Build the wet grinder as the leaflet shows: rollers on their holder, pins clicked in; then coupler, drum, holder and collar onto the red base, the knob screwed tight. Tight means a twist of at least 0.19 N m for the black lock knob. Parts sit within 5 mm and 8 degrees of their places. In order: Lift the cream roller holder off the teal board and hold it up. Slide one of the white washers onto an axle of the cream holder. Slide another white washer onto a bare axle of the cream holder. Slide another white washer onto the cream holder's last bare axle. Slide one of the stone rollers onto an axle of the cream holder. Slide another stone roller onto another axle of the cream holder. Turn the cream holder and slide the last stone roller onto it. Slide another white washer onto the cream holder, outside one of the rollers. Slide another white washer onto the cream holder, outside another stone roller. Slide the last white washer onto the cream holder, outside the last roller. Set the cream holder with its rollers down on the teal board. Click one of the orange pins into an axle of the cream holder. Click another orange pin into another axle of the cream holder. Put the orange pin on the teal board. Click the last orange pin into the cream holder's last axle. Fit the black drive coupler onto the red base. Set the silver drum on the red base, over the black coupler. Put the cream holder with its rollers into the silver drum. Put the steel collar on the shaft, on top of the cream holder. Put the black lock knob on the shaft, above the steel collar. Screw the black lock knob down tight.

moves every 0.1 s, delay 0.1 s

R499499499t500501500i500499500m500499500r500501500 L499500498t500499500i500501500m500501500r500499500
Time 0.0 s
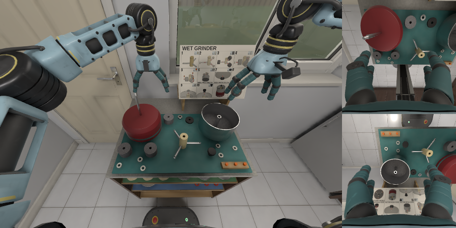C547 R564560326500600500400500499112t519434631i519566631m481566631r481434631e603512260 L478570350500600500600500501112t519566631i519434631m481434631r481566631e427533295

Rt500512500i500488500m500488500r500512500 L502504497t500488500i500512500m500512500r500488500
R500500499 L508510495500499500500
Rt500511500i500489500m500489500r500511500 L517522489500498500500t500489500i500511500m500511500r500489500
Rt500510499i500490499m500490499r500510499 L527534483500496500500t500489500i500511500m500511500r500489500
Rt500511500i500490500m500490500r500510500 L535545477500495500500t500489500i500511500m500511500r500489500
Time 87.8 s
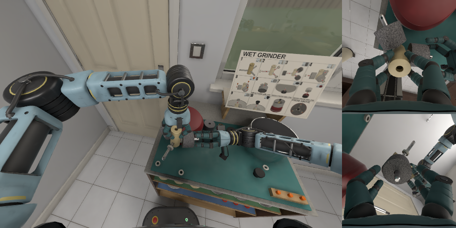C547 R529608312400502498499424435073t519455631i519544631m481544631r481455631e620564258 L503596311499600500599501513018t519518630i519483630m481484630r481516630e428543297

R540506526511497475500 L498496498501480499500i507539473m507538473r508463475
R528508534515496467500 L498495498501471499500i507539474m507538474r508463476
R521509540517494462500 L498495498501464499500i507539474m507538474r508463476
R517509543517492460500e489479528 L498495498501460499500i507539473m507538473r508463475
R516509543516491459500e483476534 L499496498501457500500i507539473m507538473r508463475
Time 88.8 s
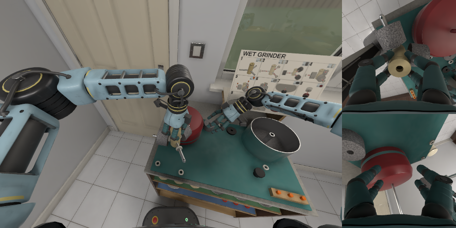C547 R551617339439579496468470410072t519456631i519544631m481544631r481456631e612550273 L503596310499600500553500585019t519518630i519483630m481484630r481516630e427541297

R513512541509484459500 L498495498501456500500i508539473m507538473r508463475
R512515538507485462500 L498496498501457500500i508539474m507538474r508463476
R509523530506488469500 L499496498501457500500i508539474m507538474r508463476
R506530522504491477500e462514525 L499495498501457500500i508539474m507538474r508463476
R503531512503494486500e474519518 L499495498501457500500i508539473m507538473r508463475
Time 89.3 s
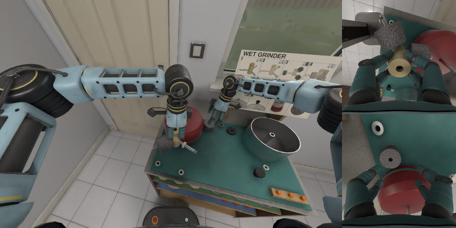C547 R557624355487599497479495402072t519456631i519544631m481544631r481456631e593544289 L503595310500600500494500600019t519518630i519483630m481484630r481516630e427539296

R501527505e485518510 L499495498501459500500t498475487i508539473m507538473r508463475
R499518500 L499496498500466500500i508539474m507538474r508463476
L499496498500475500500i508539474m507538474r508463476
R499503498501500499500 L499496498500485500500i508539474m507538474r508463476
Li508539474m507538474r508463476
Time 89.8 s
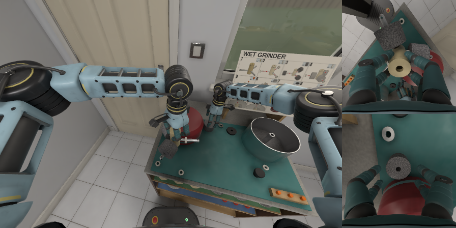C547 R559634359499600499484499401072t519456631i519544631m481544631r481456631e587550293 L502596310500600501443500582019t519518630i519483630m481484630r481516630e427537296

Li508539474m507538474r508463476
R499499498 Li508539474m508538474r508463476
Li508539474m508538474r508463476
Li508539474m508538474r508463476
R500502498 Li508539474m508538474r508463476
R500509498 Li508539474m508538474r508463476
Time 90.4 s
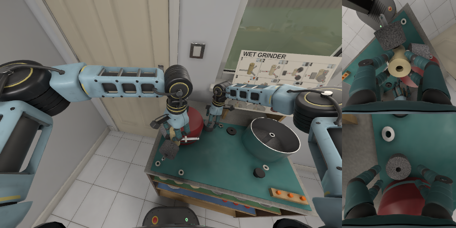C547 R559635359500600500484500401072t519456631i519544631m481544631r481456631e587550293 L502596310501600501440500580019t519518630i519483630m481484630r481516630e427537296

R500519499 Li508539474m508538474r508463476
R500528499 Li508539474m508538474r508463475
R500530499 Li508539474m508538474r508463475
R499525498 Li508539474m508538474r508463475
R499516498 Li508539474m508538474r508463476
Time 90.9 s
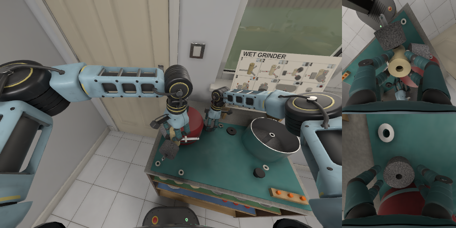C547 R559645359500600499484499401072t519456631i519544631m481544631r481456631e585556295 L502596310501600501440500580019t519518630i519483630m481484630r481516630e427537295

R500508498501500499500 Li508539474m508538474r508463476
Li508539474m508538474r508463475
Li508539474m508538474r508463475
Rt500511500i500489500m500489500r500511500 Li508539474m508538474r508463475
Rt500512500i500488500m500488500r500512500 Li508539474m508538474r508463476
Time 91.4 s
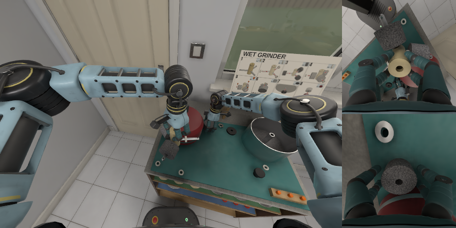C547 R559647359500600500484500401069t519458631i519543631m481543631r481457631e584557295 L502596310501600501440500580019t519518630i519483630m481484630r481516630e427537296

Rt500512500i500488500m500488500r500512500 Li508539474m508538474r508463476
Rt500502500i500496500m500496500r500504500 Li508539474m508538474r508463476
Rt500512498i500481497m500481497r500519497 Li508539474m508537474r508463476
Rt500524494i500464489m500464489r500535489 Li508539474m508537474r508463476
Rt500531490i500455482m500455482r500544482 Li508539474m508537474r508463476
Rt500529490 Li508539474m508538474r508463476
Li508539474m508537474r508463476
Li508539474m508537474r508463476
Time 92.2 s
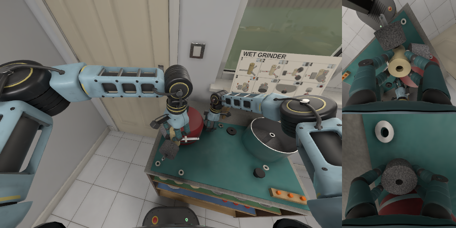C547 R559647359500600500484500401050t520468630i519534631m481534631r481467631e584557295 L502596310501600501440500580019t519518630i519483630m481484630r481516630e427537295

Li508539474m508537474r508463476
Li508539473m508537474r508463475
Li508539473m508537474r508463475
Li508539474m508537474r508463476
Li508539474m508537474r508463476
Li508539474m508537474r508463476
R499495498 Li508539473m508537474r508463475
R499489498 Li508539473m508537474r508463475
R499477498 Li508539474m508537474r508463476
R499463498 Li508539474m508537474r508463476
R499449498 Li508539474m508537474r508463476
R499441498 Li508539473m508537474r508463475
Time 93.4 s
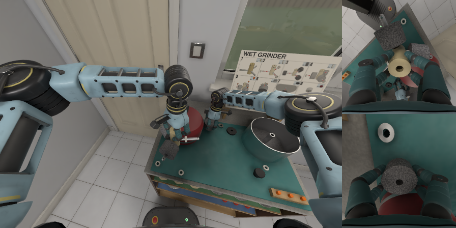C547 R559640359500600500484500401050t520468630i519534631m481534631r481467631e587552293 L502596310501600500440500580019t519518630i519483630m481484630r481516630e427537295

R499438496500500502500 Li508539473m508537474r508463475
R498440493500499504500 Li508539474m508537474r508463476
R495448487499499511500 Li508539474m508537474r508463476
R492460477499500520500 Li508539474m508537474r508463476
R489472467499500529500 Li508539473m508537474r508463475
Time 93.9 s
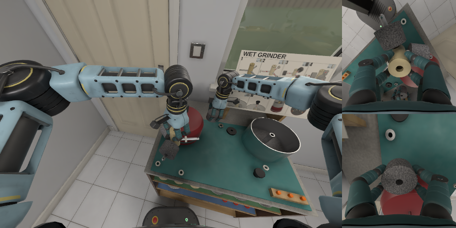C547 R558620357496600500484500401050t520468630i519534631m481534631r481467631e592543290 L502596310501600500440500580019t519518630i519483630m481484630r481516630e427537295

R488482458499500537500e548513462 Li508539473m508537474r508463475
R486488453499500542500i501456481m501457481r501542482e548520456 Li508539474m508537474r508463476
R485491451499500545500 Li508539474m508537474r508463476
R484491451499500546500 L498495498i508539474m508537475r508463476
R484492450499500546500 Li508539474m508537475r508463476
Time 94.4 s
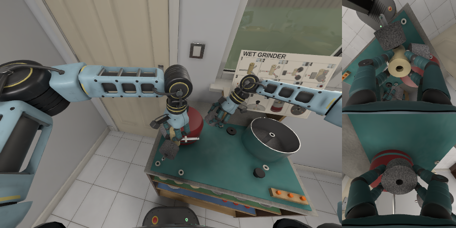C547 R552613342450587499487491401050t520468630i519534631m481534631r481467631e610548274 L502595310501600501440500580019t519518630i519483630m481484630r481516630e427537295

R484493451499500546500 Li508539474m508537475r508463476
R484494451499500546500i501456481m501457481r501542482 Li508539474m508537475r508463476
R484494452499501545500i501456481m501457481r501542482 Li508539474m508537475r508463476
R485495453499501543500t498527492i501456481m501457482r501542483 Li508539474m508537475r508463476
R486495459500501539500i501456481m501457482r501542483 Li508539474m508537475r508463476
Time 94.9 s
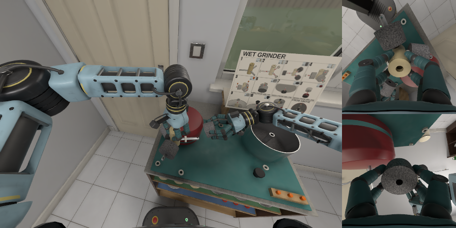C547 R544610321407535497497483401050t520468630i519534631m481534631r481467631e621561256 L502595310501600501440500580019t519518630i519483630m481484630r481516630e426537296

R489496468500501531500i501456481m501457482r501542483 Li508539474m508537475r508463476
R492497478500501522500i501457481m501457481r501542482 Li508539474m508537475r508463476
R496498487i501457481m501457481r502542482 Lt498474487i508539474m508537475r508463476
Ri502457481m502457481r502542482 Li508539474m508537475r508463476
Ri502457481m502457481r502542482 L499496498i508539474m508537475r508463476
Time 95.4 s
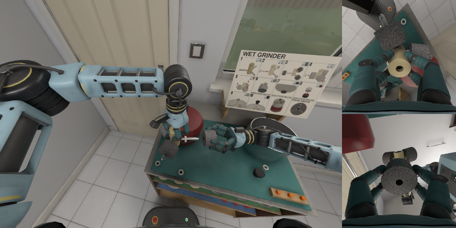C547 R540608311400502498501483402050t519467630i519534631m481534631r481467631e621565254 L502595310501600501440500580019t519518630i519483630m481484630r481516630e426537296

Ri502457482m502457482r502542483 Li508539474m508537475r508463476
Ri502457482m502457482r502542483 Li508539474m508537475r508463476
R498498498i502457481m502457481r502542482 Li508539474m508537475r508463476
R495497498500500499500i502457481m502457481r502542482 Li508539474m508537475r508463476
R490496498500500498500i502457481m502457481r502542482 Li508539474m508537475r508463476
R486495498500500497500i502457481m502457481r502542482 Li508539474m508537475r508463476
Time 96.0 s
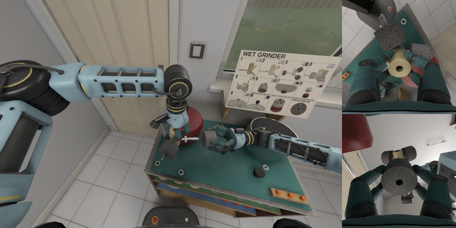C547 R540608311400501498502482402050t519467630i519534631m481534631r481467631e621565254 L502595310501600501440500580018t519518630i519483630m481484630r481516630e426537296

R484496497i502457481m502457481r502542482 Li508539474m508537475r508463476
R484497497i502457481m502457481r502542482 Li508539474m508537475r508463476
R484498498i502457481m502457481r502542482 Li508539474m508537475r508463476
R480498498i502457481m502457481r502542482 Li508539474m508537475r508463476
R476499498i502457481m502457481r502542482e495503512 Li508539474m508537475r508463476
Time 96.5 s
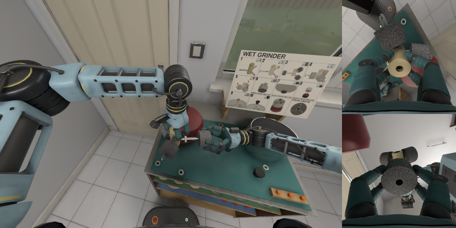C547 R533607311400503498501482402050t519467630i519534631m481534631r481467631e621565255 L502595310501600501440500580018t519518630i519483630m481484630r481516630e426537296

R471499498i502457481m502457481r502542482e493503516 Li508539474m508537475r508463476
R468499498i502457481m502457481r502542482 Li508539474m508537475r508463476
R468500498i502457481m502457481r502542482 Li508539474m508537475r508463476
R470500498i502457481m502457481r502542482 Li508539474m508537475r508463476
R476499497i502457481m502457481r502542482 Li508539474m508537475r508463476
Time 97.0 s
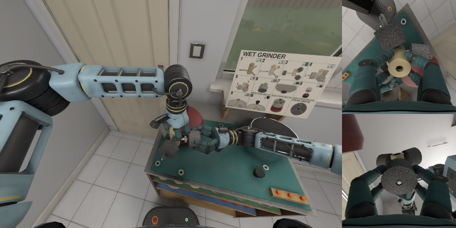C547 R522608311400503498501482402050t519467630i519534631m481534631r481467631e619566260 L502595310501600501440500580018t519518630i519483630m481484630r481516630e427537296

R483499497i502457481m502457481r502542482 Li508539474m508537475r508463476
R490499498i502457481m502457481r502542482 Li508539474m508537475r508463476
Ri502457481m502457481r502542482 Li508539474m508537475r508463476
Ri502457481m502457481r502542482 Li508539474m508537475r508463476
Ri502457481m502457481r502542482 Li508539474m508537475r508463476
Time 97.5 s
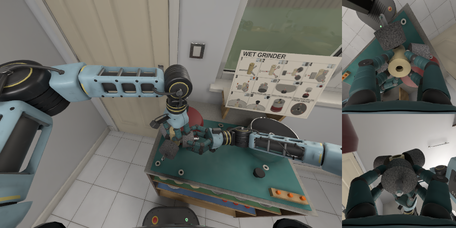C547 R517608310400503498501482402050t519467630i519534631m481534631r481467631e617568263 L502595310500600501440500580018t519518630i519483630m481484630r481516630e427537296

R499498498i502457481m502457481r502542482 Li508539474m508537475r508463476
Ri502457481m502457481r502542482 Li508539474m508537475r508463476
R499499498t499516497i501474493m501474493r501525494 L499496498i508539474m508537475r508463476
Rt500501500i500498500m500498500r500502500 L500497499i508539474m508537475r508463476
Rt500498500i500502500m500502500r500498500 Li508539474m508537475r508463476
Rt500497500i500504500m500504500r500496500 Li508539474m508537475r508463476
Rt500492500i500509500m500509500r500492500 L500496498i508539474m508537475r508463476
Rt499490500i500510500m500509500r500490500 Li508539474m508537475r508463476
R502498498t499491500i500508500m500507500r500493500 Li508539474m508537475r508463476
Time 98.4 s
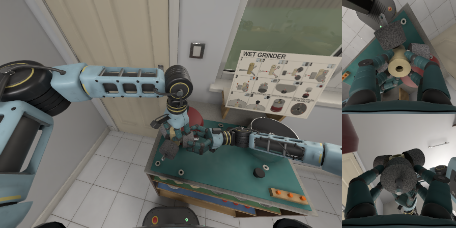C547 R517608310400503498501482402064t519460631i519540631m481540631r481461631e617568263 L503596310500600500440500580018t519518630i519483630m481484630r481516630e427537296

R510499498t499496500i500503500m500503500 Li508539474m508537475r508463476
R523498498t500500501 Li508539474m508537475r508463476
R539498498501499499500t500502500i500499500 Li508539474m508537475r508463476
R547499497503499496500 L495494498i508539474m508537475r508463476
R544502494506498491500t500501500 L487492498i508539474m508537475r508463476
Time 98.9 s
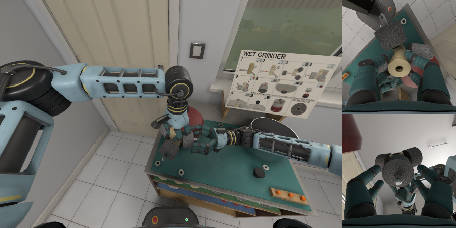C547 R523608310400503498501482402074t518455631i519545631m481544631r481456631e619566259 L503596310500600500440500580018t519518630i519483630m481484630r481516630e427537296

R529507490510496485500t500510500i500490500m500490500r500511500 L473490498i508539474m508537475r508463476
R507512485516494477500t500513500i500488500m500488500r500512500 L456487498i508539474m508537475r508463476
R489516482520492471500t500512500i500489500m500488500r500512500 L442484498i508539474m508537475r508463476
R478518480522490467500t500512500i500488500m500488500r500512500 L434480498500500501500i508539474m508537475r508463476e446498477
R474518479522488466500t500505500i500488500m500489500r500511500 L437481498i508539474m508537475r508463476e450498475
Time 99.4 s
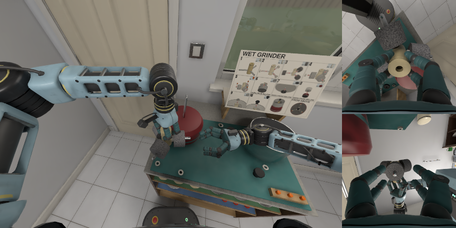C547 R532613306405530494506500400050t518468631i519534631m481533631r481467631e622561251 L488593310500600501440500580018t519518630i519483630m481484630r481516630e411537291

R473518480522486465500t500505500i500495500m500495500r500505500 L449484497i508539474m508537475r508463476e460499477
R473519480521484465500t500504500i500494500m500495500r500505500e489486531 L466488497i508539474m508537475r508463476e474499483
R474519481520483465500t500507499i500491498m500490498r500509498 L481491498i508539474m508537475r508463476e488499491
R474520481519482466500t500503500i500497500m500497500r500503500 L492494499i508539474m508537475r508463476e495499496
R473520480518480466500t500507498i500488497m500488497r500512497 Li508539474m508537475r508463476e499499499
